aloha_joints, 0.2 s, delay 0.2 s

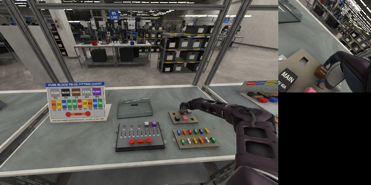R joints 83 64 -116 61 95 -24 13, 552 -487 39, 0 0 -100, 98 -20 0, 27, tips 13 12 104, 12 66 105, 5 37 62, -8 34 55, -18 33 50. Torso joints 761. Base. Head -14 35. Camera 136 -26 599, 79 -20 -58, -25 -97 0
[1.448, 1.115, -2.016, 1.069, 1.656, -0.422, 0.219, 0.33, 0.013, 0.012, 0.104, 0.012, 0.066, 0.105, 0.005, 0.037, 0.062, -0.008, 0.034, 0.055, -0.018, 0.033, 0.050, 0.761, 0.000, 0.000, 0.000, -0.251, 0.619]

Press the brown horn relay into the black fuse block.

[1.452, 1.118, -2.022, 1.080, 1.642, -0.421, 0.235, 0.24, 0.013, 0.017, 0.104, 0.012, 0.061, 0.105, 0.005, 0.037, 0.062, -0.008, 0.034, 0.055, -0.017, 0.033, 0.050, 0.761, 0.000, 0.000, 0.000, -0.253, 0.619]
